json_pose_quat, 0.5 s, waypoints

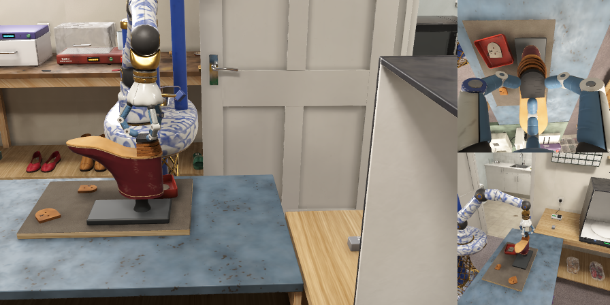R 607 75 246, 4 -6 -100, 84 -53 7, 41, tips 0 -31 133, 25 13 133, -23 11 133. Base. Camera 1903 213 721, -93 6 -37, 6 100 0
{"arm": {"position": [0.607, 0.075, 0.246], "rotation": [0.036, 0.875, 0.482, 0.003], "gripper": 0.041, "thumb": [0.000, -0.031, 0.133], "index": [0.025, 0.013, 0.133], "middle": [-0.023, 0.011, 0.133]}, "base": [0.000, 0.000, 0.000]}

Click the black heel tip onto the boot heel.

{"arm": {"position": [0.606, 0.075, 0.238], "rotation": [0.037, 0.875, 0.483, 0.005], "gripper": 0.026, "thumb": [0.000, -0.017, 0.125], "index": [0.010, 0.000, 0.123], "middle": [-0.010, 0.003, 0.124]}}
